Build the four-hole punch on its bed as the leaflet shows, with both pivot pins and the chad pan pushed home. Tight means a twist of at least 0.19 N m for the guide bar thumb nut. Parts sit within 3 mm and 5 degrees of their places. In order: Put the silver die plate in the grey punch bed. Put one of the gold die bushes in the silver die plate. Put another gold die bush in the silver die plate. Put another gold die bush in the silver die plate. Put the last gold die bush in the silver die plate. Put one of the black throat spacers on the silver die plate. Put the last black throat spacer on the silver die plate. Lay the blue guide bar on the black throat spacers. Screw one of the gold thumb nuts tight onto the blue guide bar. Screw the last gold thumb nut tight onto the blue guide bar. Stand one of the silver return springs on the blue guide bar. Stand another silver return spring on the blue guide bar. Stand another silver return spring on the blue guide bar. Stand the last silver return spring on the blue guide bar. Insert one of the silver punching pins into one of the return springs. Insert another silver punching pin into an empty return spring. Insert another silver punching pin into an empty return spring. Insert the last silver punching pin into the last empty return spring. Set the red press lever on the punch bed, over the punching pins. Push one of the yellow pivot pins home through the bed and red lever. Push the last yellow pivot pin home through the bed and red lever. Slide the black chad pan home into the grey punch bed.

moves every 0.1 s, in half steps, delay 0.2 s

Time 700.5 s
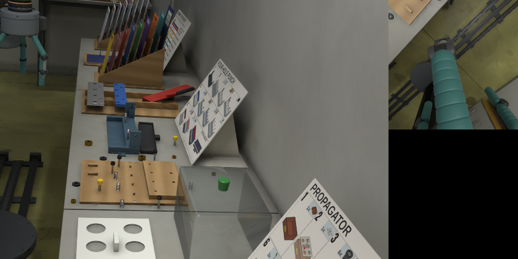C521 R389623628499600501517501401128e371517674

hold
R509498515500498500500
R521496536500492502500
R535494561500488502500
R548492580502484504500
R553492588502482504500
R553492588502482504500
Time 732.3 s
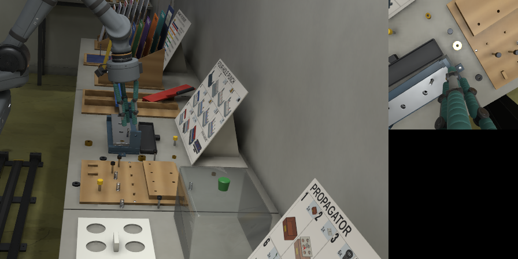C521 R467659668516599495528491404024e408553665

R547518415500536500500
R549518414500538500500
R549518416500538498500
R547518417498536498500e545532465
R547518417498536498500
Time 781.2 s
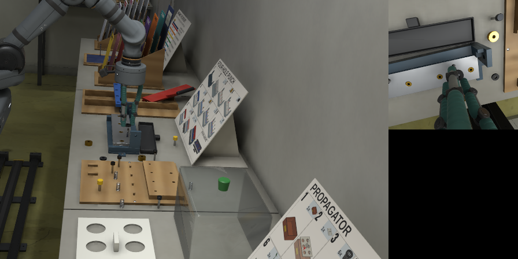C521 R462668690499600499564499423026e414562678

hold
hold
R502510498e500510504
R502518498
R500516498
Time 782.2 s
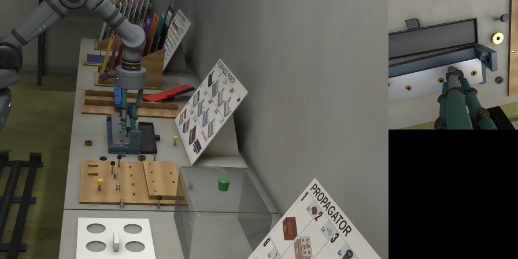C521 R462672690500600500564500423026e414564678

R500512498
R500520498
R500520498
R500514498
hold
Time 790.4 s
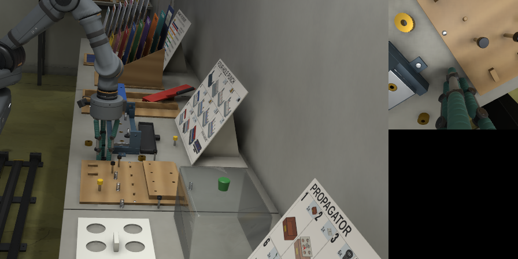C521 R448687656499600500534500406021e415564660

R502474506
R503450516500498500500
R504448546500494500500
R510458577500490500500
R512472597500486502500
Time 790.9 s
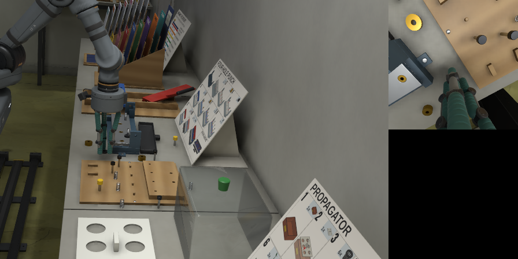C521 R448680658500600500535500406021e411560662

R512482603500484502500
R514486601502486500500
R514484601502486498500
R512484603502486498500
R512486603502486500500
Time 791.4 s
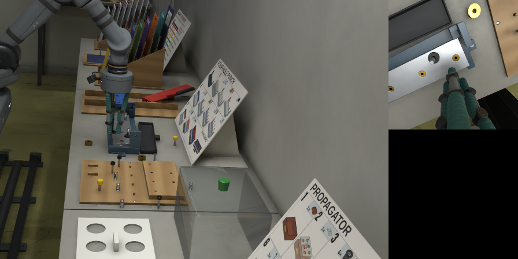C521 R452673687499600498547499412021e408560678

R514486603502486500500
R516486602502486500500
R514484601502486498500
R513486595502486498500
R510496575502488500500
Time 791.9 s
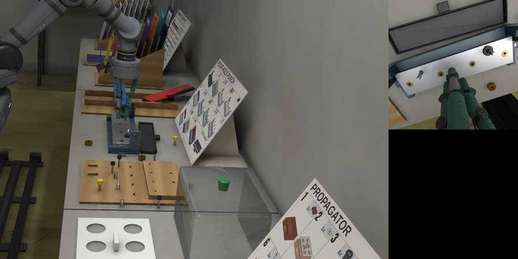C521 R455669715499600498559499419021e410566692

R508506553502492500500
R504508526
hold
hold
hold
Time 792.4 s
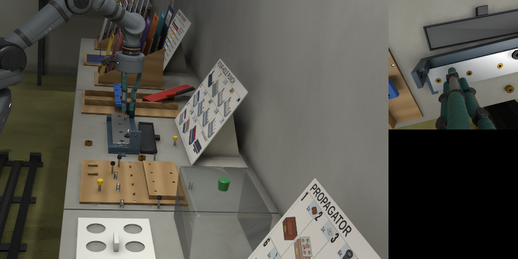C521 R457669728499600498563499423021e413571698

R504508498502500500500
R504516498
R502516498e496510502
R500510500500500498500
hold
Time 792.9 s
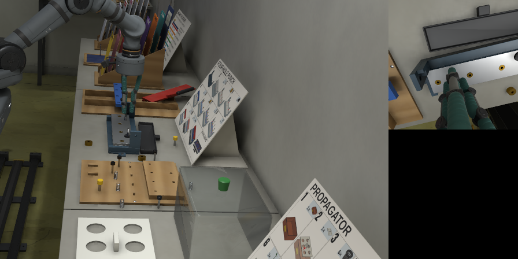C521 R457671727499600499563500423021e413571698

hold
R500506500
hold
hold
R498504502
R496502502
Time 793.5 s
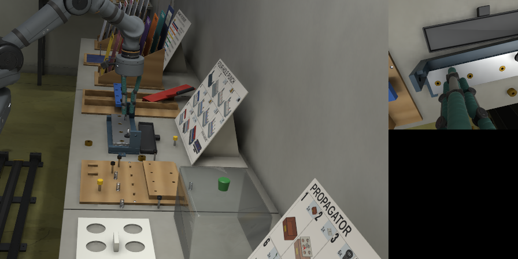C521 R457671727500600500564500423021e412572698

R496502504
R498500502
hold
R500500500
R500502500
hold
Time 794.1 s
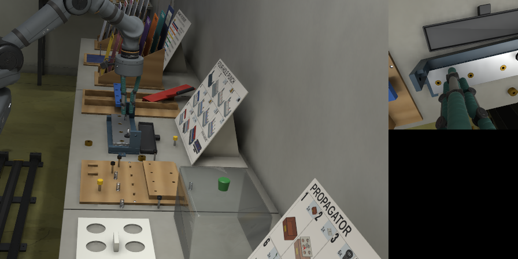C521 R457672728500600500563499423021e412572698

R502502500
hold
hold
hold
R500510498
R500520498
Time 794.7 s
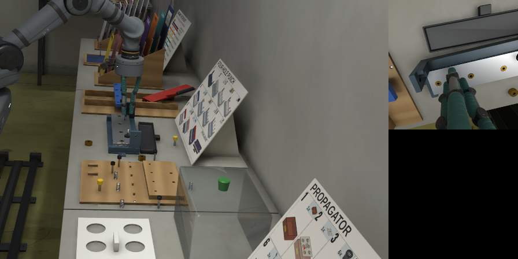C521 R457672728500600500563500423021e412572698

R500520498
R500512500
R500506500
hold
hold
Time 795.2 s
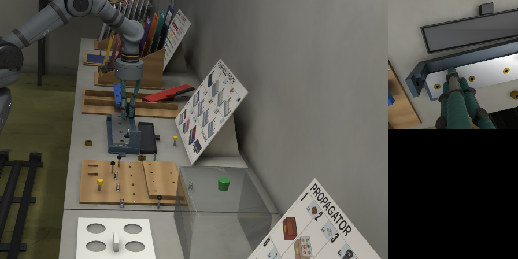C521 R457675727500600500563500423021e413573699

R500504502
R500502502
hold
R498502504
R500500502
R500500498
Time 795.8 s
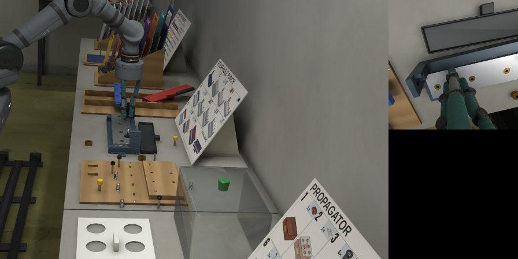C521 R457675728500600499563500423021e413574699

hold
R500502498
hold
R500502500
hold
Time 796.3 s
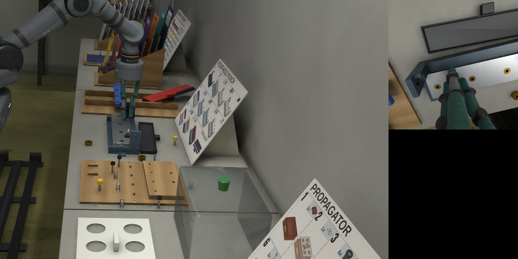C521 R457676727500600500564500423021e413574699

hold
R502506500
R502514500500500502500
R500514500
R500510500500500500510
R500504500500500500508
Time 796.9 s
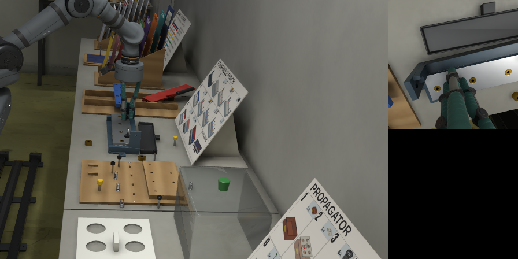C521 R457677727500600499563500423021e414575699

hold
hold
hold
hold
hold
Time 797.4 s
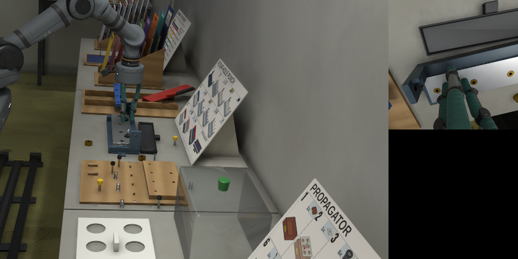C521 R457678727499600499564500423029e414575699

hold
R500480500
R500456500
R500436500
R500428498
R498438500
R500456500
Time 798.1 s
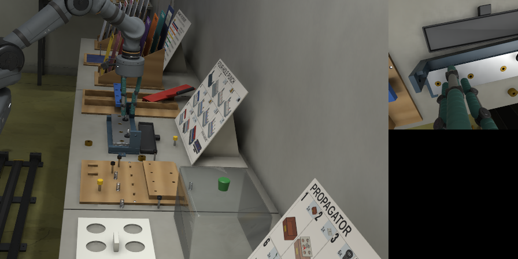C521 R457668728500600500563500423029e412570697

R500478502
R500494500
hold
hold
B500504500
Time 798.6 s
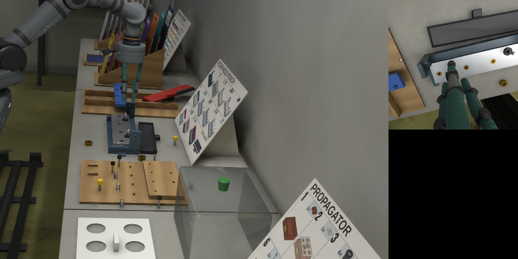C521 R457660728499600499563500423029e411568696

B500515500
B500530500
B500544500
B500553500
B500557500
B500555500
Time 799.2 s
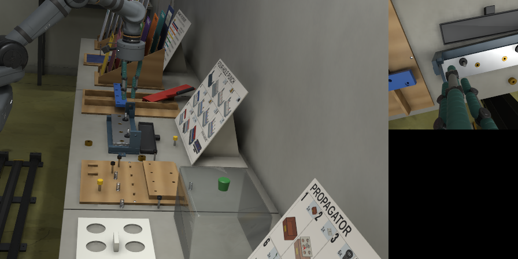C521 R455660742499600500563500423029e408568713

B500547501
B500535501
B500521500
hold
hold
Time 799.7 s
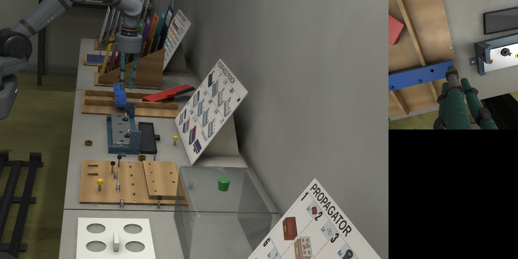C521 R451660767499600499564499423029e405568734

hold
hold
hold
hold
hold
